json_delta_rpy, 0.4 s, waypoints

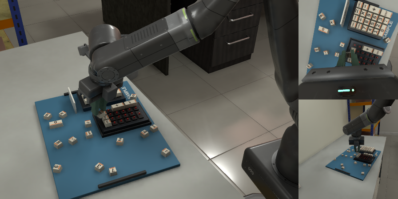R 560 -278 74, 10 -23 -97, -91 -41 0, 15. Base. Camera 697 492 685, -28 -75 -60, -94 35 -1

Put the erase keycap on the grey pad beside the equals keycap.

{"arm": {"position": {"x": -14.0, "y": -36.1, "z": 0.2}, "rotation": {"roll": -0.3, "pitch": -0.1, "yaw": -21.6}, "grip": 0.11}}
